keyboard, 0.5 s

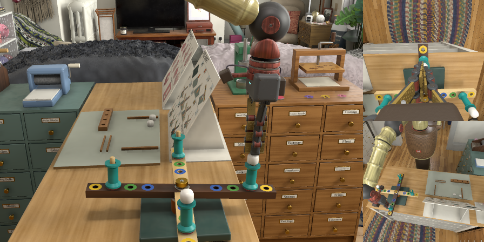R 161 393 833, -5 100 0, 6 0 -100, 0. Base. Camera 574, 0 37 93, 100 1 0

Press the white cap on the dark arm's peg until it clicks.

> a3 f17 w1 j1
